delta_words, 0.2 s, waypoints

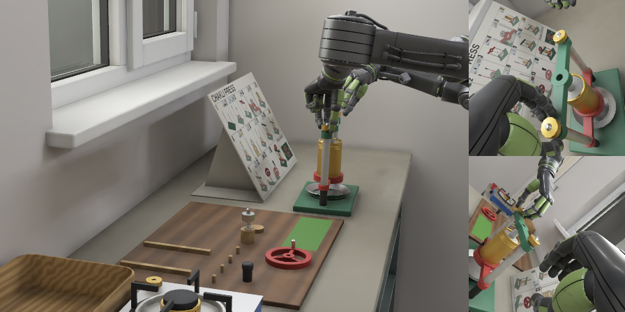R 306 381 2002, -44 80 -41, -36 -58 -73, 30, tips 15 25 124, 21 69 125, 4 70 125, -12 70 122, -28 72 109. L 227 372 1733, -2 100 0, 26 0 -96, 29, tips 15 -23 124, 24 -66 125, 7 -68 125, -10 -43 56, -22 -42 51. Base. Camera 588, 1 25 97, 100 -2 0

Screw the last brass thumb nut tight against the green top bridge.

R left 1 near 1 tipaway 1 open 1t500500500i500501500m500500500l500500500 L left 3 down 2 tipaway 1 ccw 43 open 2t500500500i500496500m500499500r500504504l501502505 B500500500
